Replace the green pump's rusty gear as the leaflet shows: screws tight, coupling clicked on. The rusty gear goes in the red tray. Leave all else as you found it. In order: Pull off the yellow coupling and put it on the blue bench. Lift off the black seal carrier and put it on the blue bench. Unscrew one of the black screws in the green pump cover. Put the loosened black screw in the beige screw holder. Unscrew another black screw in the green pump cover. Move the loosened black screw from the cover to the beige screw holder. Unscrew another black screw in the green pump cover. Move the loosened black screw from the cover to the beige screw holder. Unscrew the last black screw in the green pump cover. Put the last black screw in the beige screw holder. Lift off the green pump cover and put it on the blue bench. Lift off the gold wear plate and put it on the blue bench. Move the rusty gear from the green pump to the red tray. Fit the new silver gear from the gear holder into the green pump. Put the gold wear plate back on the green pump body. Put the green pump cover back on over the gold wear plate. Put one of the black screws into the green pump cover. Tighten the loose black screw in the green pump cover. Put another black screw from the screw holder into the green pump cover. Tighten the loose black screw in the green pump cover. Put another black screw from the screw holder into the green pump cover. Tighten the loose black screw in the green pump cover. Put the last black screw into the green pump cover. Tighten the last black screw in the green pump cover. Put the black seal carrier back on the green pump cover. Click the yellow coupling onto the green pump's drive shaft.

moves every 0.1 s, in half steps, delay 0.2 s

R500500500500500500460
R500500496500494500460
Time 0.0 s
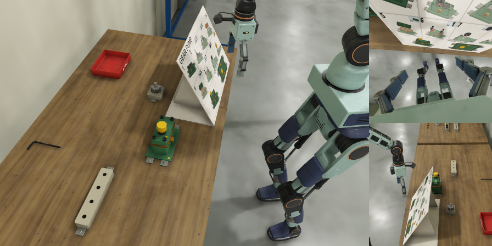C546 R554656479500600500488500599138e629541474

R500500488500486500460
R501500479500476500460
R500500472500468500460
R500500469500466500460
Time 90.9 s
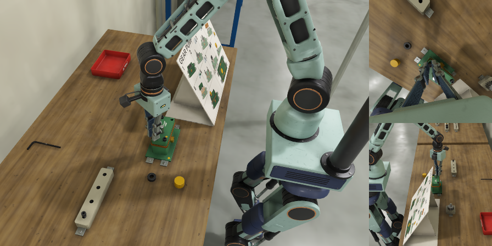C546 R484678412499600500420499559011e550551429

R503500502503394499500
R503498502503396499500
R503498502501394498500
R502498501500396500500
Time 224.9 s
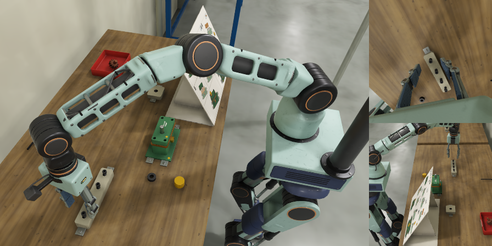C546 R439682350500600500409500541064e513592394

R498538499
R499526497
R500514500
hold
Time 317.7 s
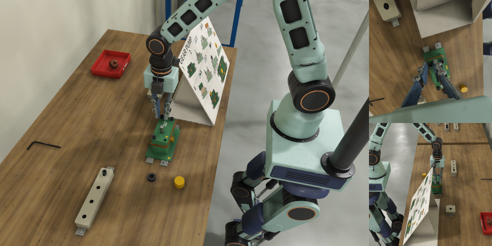C546 R490678436499600500600501505019e552548418

R500500500500394500500
R500500500500394500500
R500500500500394500500
R500500500500394500500
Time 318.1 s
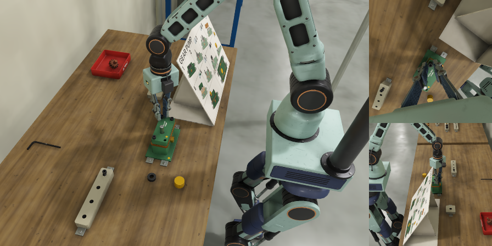C546 R490678436500600500573500569019e553548422

R500500500500394500500
R501500498502394501500
R500500500502394501500
R500500500501396498500
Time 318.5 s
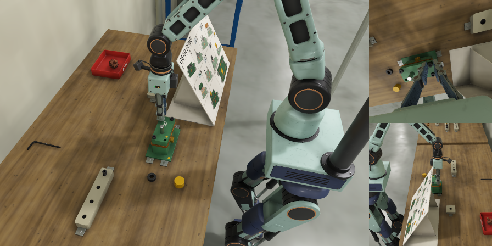C546 R490678436499600500489500599019e554548427

R500500500501414498500
R500500500500458500500
R500500500
hold
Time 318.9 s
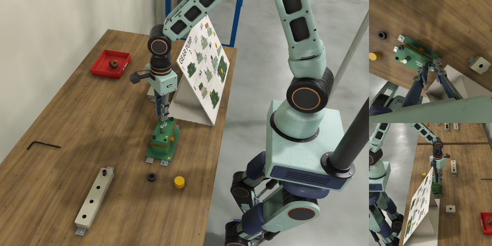C546 R490678436500600500437500578019e555549431

hold
R500500500500500500481
hold
hold
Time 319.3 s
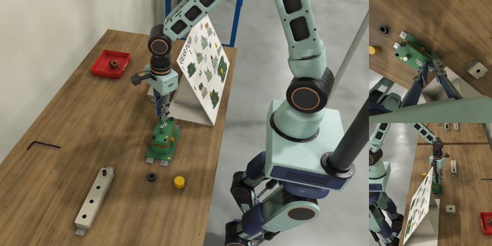C546 R490678436500600500436500577017e555549431

hold
hold
hold
R500500500500520500500
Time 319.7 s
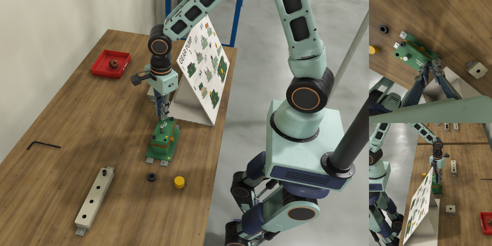C546 R490678436500600500436500577012e555549431

R500500500500562500500
R500500500500594500500
R500500500500606500500
R500500500499606502500
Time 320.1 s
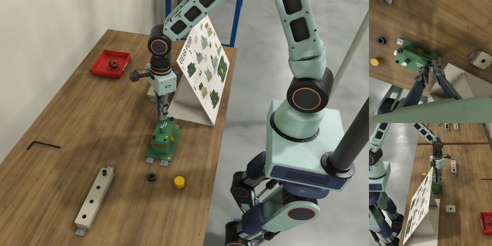C546 R490678436500600500482500598012e554549428

R500500500499606502500
R500500500498604499500
R499500502498604499500
R499500502499608502500e497500486
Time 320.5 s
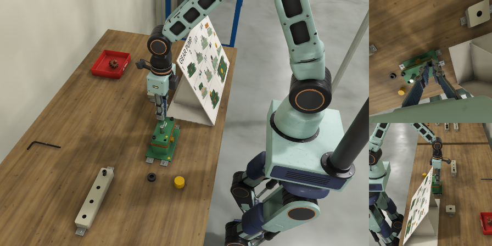C546 R490678436500600500559500581012e553548423

R502500501499608502500
R501500503499606502500
R502500501500604500500
R501500503500606500500
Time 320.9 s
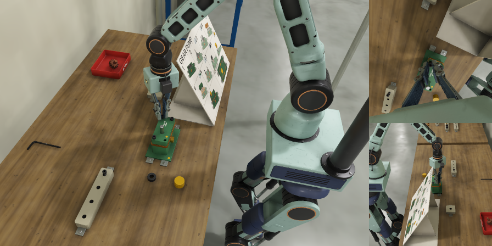C546 R490678436500600500599500512012e552548419

R501500503500606500500
R501500503500608500500
R502500501500606500500
R502500501500604500500
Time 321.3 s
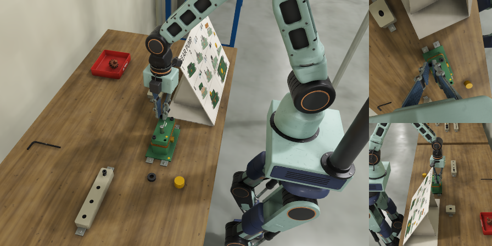C546 R489678436500600500577500436012e551549414

R501500503500604500500
R501500503500584500500
R501500503500544500500
R502500501500512500500
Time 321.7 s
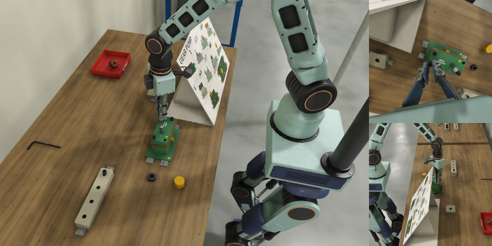C546 R489678436500600500520500402012e549549408

hold
hold
R501500503500498500510
R501500503500498500507
hold
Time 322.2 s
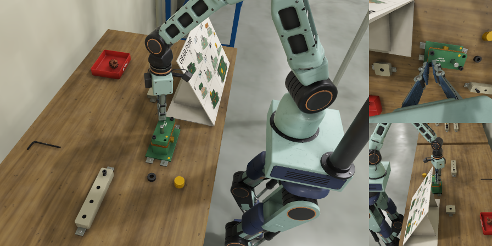C546 R489678436500600500518500402012e549549408

hold
R501500498500480500500
R501500498500438500500
R500500500500404500500
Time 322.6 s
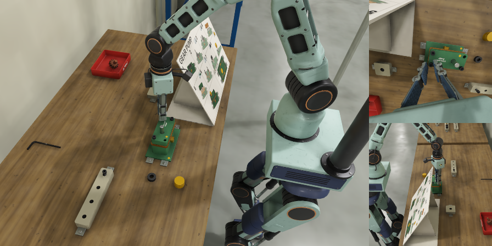C546 R490678436500600500524500403019e549549409

R500500500501394498500
R498500499500396500500
R498500499500394500500
R500500500500394500500
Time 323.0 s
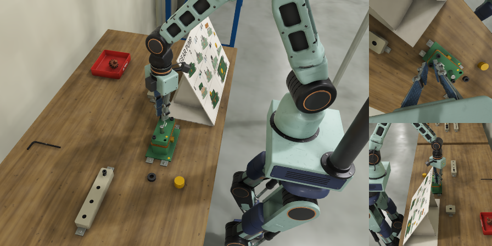C546 R490678436500600500585500447019e550549414

R500500500500396500500
R500500500500394500500
R500500500500394500500
R500500500500394500500
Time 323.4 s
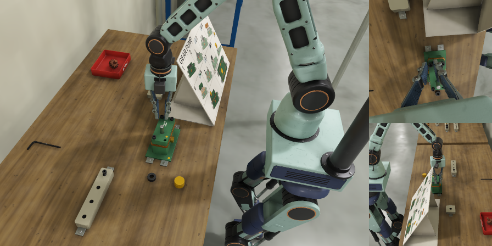C546 R490678436500600500599500515019e552548418

R500500500500396500500
R500500500502394501500
R500500500502394501500
R500500500501394498500
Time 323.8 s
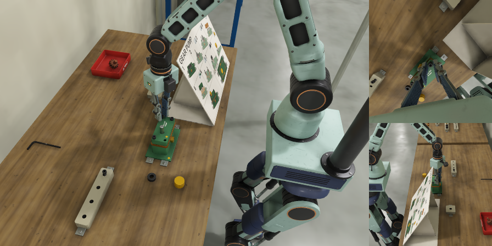C546 R490678436499600500549500587019e553548423

R500500500501394498500
R498500499500394500500e507502530
R501500498500394500500
R500500500500416500500
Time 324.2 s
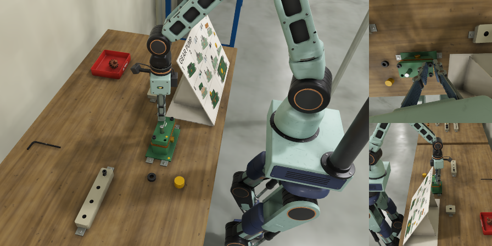C546 R489678436500600500469500595019e554549429

R500500500500456500500
hold
R500500500
hold
